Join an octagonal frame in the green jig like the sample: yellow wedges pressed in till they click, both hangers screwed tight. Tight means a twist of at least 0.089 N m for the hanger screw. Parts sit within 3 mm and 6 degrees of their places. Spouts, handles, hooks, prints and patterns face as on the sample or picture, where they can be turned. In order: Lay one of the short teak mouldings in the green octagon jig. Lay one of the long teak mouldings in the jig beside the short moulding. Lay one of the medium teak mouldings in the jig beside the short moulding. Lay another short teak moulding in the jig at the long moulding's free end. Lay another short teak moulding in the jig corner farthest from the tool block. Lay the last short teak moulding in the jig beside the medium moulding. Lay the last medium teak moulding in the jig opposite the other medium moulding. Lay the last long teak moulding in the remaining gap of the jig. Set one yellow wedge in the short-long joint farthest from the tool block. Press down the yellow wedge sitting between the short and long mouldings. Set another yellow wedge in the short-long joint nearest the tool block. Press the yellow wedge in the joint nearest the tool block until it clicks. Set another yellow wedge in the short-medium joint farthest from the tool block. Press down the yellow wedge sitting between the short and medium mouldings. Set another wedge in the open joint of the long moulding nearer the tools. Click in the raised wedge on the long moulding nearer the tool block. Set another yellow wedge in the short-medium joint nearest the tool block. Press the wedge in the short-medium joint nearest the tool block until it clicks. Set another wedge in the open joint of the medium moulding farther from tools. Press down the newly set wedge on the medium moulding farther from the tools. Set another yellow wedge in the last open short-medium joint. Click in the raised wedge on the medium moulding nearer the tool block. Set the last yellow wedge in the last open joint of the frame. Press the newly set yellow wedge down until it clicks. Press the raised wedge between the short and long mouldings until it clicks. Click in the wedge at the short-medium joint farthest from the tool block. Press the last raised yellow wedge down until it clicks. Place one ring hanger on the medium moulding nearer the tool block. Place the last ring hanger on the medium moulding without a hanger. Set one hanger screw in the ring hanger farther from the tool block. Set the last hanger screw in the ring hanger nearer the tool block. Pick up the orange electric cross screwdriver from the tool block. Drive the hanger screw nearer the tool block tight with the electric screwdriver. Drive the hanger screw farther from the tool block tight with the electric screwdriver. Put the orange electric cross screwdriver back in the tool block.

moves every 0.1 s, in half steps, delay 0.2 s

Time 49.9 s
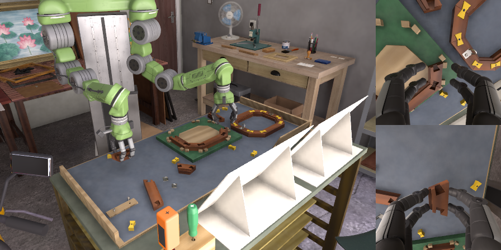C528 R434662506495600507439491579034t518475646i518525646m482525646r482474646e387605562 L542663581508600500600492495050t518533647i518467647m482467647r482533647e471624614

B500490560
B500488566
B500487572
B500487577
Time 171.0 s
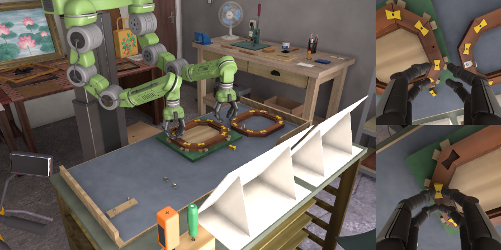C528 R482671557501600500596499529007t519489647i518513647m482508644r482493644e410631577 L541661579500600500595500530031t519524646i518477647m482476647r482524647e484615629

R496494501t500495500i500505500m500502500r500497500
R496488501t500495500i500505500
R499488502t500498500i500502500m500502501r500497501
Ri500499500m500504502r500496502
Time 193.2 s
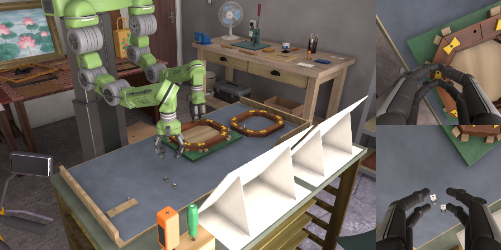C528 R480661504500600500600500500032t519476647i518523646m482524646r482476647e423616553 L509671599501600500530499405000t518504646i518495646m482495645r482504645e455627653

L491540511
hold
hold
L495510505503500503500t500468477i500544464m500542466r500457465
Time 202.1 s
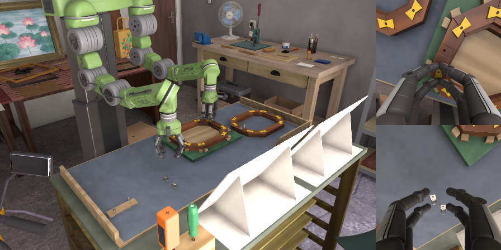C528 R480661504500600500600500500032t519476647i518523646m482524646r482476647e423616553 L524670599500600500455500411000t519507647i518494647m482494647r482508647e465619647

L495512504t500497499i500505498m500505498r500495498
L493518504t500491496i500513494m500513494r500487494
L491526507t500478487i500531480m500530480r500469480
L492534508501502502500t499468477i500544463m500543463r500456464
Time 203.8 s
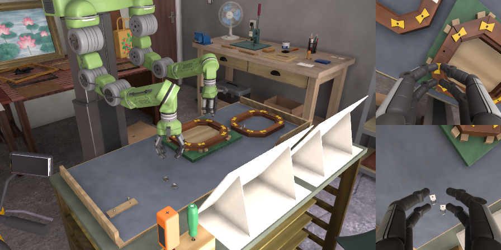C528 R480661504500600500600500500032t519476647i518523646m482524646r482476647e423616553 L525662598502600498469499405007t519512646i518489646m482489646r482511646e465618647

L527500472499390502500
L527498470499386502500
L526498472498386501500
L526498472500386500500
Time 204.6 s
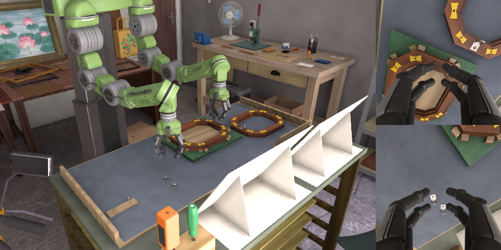C528 R480661504500600500600500500032t519476647i518523646m482524646r482476647e423616554 L535662586501600500592499460013t519514646i518485646m482486646r482514646e478619635

L513502486500434500500
L508502492500454500500
L503508497500476500500
L500512500499490498500
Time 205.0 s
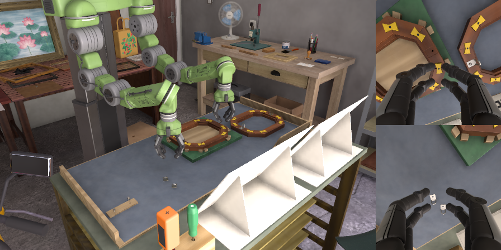C528 R480661504500600500600500500032t519476647i518523646m482524646r482476647e423616554 L540662581500600500598500520013t519514646i518485646m482486646r482514646e483619630

hold
hold
hold
L499500502
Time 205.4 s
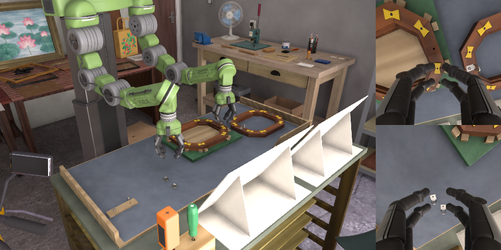C528 R480661504500600500600500500032t519476647i518523646m482524646r482476647e423616554 L540664580500600501595500532013t519514646i518485646m482486646r482514646e484620630

hold
hold
L498504501t500498500i500503500m500502500r500498500
L498510501t500496500i500505500m500504500r500496500
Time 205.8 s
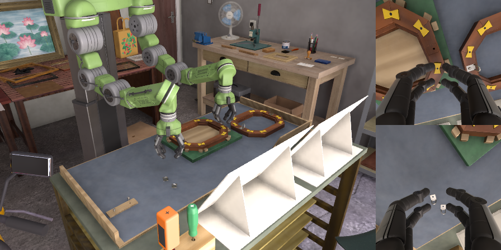C528 R480661504500600500600500500032t519476647i518523646m482524646r482476647e423616553 L540664580500600500595500531013t519514646i518485646m482486646r482514646e483620630

L498512501498502501500
L499510502t500496500i500505500m500505500r500496500
L499510502t500496500i500505500m500505500r500496500
L499512502t500496500i500505500m500505500r500496500
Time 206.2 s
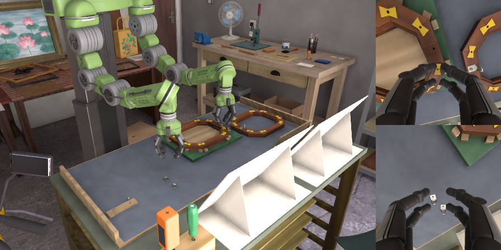C528 R480661504500600500600500500032t519476647i518523646m482524646r482476647e423616553 L540666580500600500595500531005t519511646i518490647m482489646r482511646e483620630

L498510501t500496500i500505500m500505500r500496500
L498508501t500496500r500496500
L499504502500502500500t500492496i500513493m500513494r500488494
L499504502t500487493i500520489m500519489r500481490
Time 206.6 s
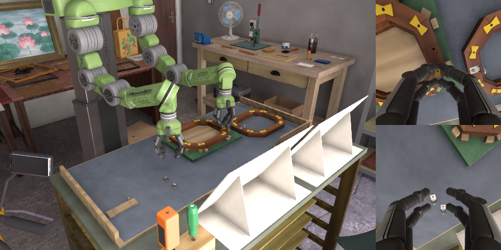C528 R480661504500600500600500500032t519476647i518523646m482524646r482476647e423616553 L540669580500600500595500531000t519507647i518493647m482493647r482508647e483621630

L499506502t500494497i500511495m500509496r500491496
L499508502t500497499i500506498m500505498r500495498
L497510503i500505498r500496498
L495518505t500497499m500505498r500496498
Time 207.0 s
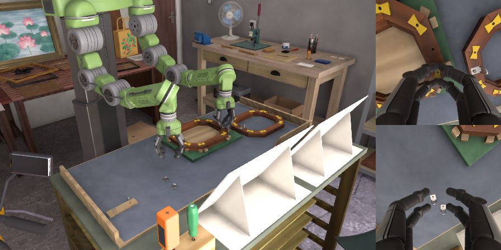C528 R480661504500600500600500500032t519476647i518523646m482524646r482476647e423616553 L540670580500600500595500530000t519506646i518495646m482495646r482506646e483622630

L493526506m500504498
L492534508t500497498
L492540508i500504499
L491544511r500495499
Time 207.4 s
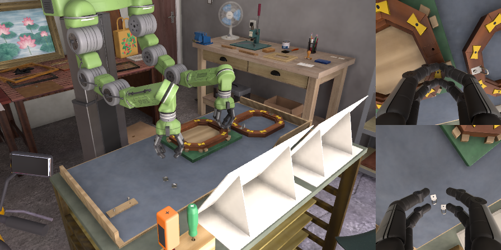C528 R479661504500600500600500500032t519476647i518523646m482524646r482476647e423616553 L540671580501600499595499530000t519507647i518496646m482495646r482508646e483622630

L492544510i500503500
L492544510t500484492i500520490m500520489r500478489
Lt500472482i500535475m500535474r500462474
Lt500466476i500543464m500543464r500455464
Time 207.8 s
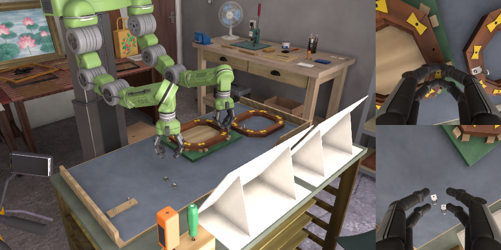C528 R479661504500600500600500500032t519476647i518523646m482524646r482476647e423616553 L540671580502600498595499530000t519508646i518496645m482496645r482508645e483623631

hold
Li500541466
Rt500493502i500508502m500508502r500493502 Li500541466r500457466
Rt500477504i500524504m500524504r500477504 Lt499466477i500542466
Rt500461502i500540502m500540502r500461502
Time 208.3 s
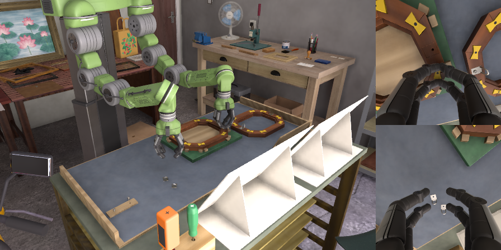C528 R479661504500600500600500500032t519476647i518523646m482524646r482476647e423616553 L540671580502600499595498530000t519506645i518498643m482497644r482505644e483623630

Rt500461499i500542498m500542498r500458498
Rt500470496i500530496m500530496r500469496
Rt500486496 Lt500467477i500541466
Rr500494498 Lt500468477i500540466m500541465r500458466
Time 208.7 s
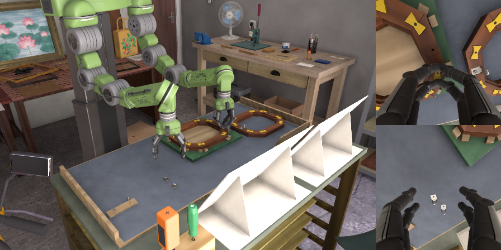C528 R479661504500600500600500500101t519440650i518558650m482558650r482442650e423616553 L540671580502600499595498530000t519506645i518498643m482497644r482505644e483623630

Rt500499499 Lt500469477m500540465r500459466
Ri500501500 Li500539466
hold
R502500499t500505500i500497500m500497500r500503500 L490536509t500508502i500488504m500489503r500509503
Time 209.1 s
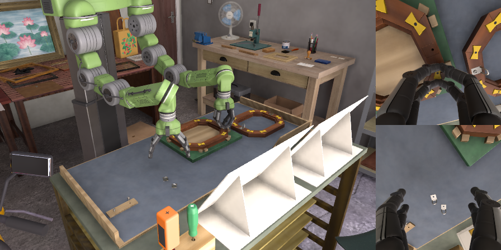C528 R479661504500600500600500500126t519427646i518573647m482573647r482426647e423616553 L540671580502600499595498530000t519506645i518498643m482497644r482505644e483623630

R501500496t500511500i500491500m500492500r500508500 L493510506501500504500t500513502i500483504m500484503r500514503
R500500492t500513500i500488500m500488500r500512500 L499478502501500502500t500518502i500477504m500479503r500519503
R501498481t500510500i500489500m500489500r500511500 L502452501t500516502i500478504m500480503r500519503
R503496472t500507500i500489500m500489500r500511500 L500436500499500502500t500508500i500485501
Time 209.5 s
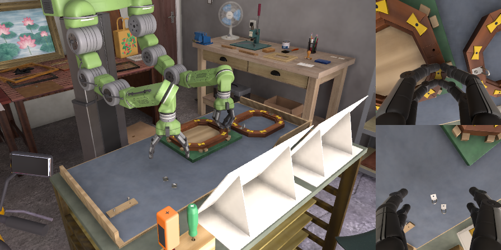C528 R479661503500600500600500500118t519434647i518568647m482568647r482432647e423616553 L540671580501600499596499530005t519514646i518492644m482491644r482510645e483623631

R502496460t500505500i500489500m500489500r500511500 L495448504i500495500m500495500r500504500
R503498451t500504500i500489500m500489500r500511500 L495466504501500502500i500500499m500499500
R506498445t500505500i500489500m500489500r500511500 L499488502502500501500t500499500i500502500m500501500r500499500
R509500442t500507500i500488496m500489496r500511497 L501500502r500499500
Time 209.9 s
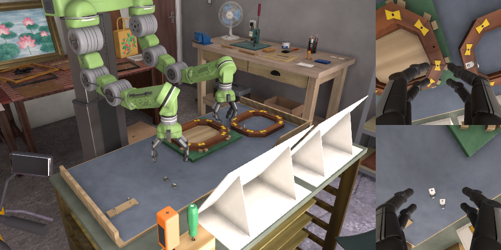C528 R480661496500600500600500500095t519443647i518554647m482554647r482445647e425614549 L540661580500600499596500530035t519525646i518474647m482474647r482525647e484619630

R509504442t500508500i500488492m500489492r500511493
R509512443t500509500i500488486m500488486r500512487 L499502502m500501500
R507528450t500508497i500489487m500488487r500512486
R505546457t500509493i500491491m500490491r500510490
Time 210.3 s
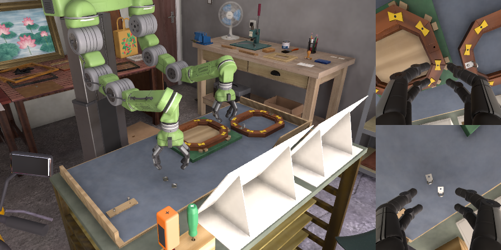C528 R482662484499600501600501500071t519451647i518539642m482540642r482460643e429610541 L541661580500600500596500530032t519524646i518476647m482475647r482525647e484618629

R502558468t500508490i500496496m500496496r500504495
R502560479t500511487i500497499m500497499r500503499
R501548489t500511491i500499500m500499500r500501500
R499530498t500510499i500490497m500490497r500510497
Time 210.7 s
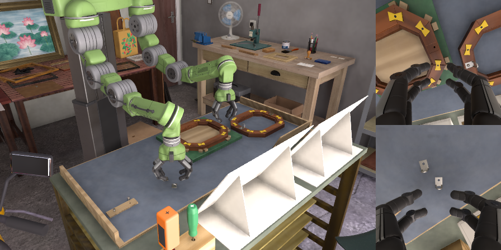C528 R483671475499600501600501500050t519463639i518529631m482529631r482470631e433609534 L540661580500600500596500530032t519524646i518476647m482476647r482524647e484618629

R499514504t500495505i500499500m500499500r500501500
Rt500497500m500501500
Rt500499495
Rt500504494
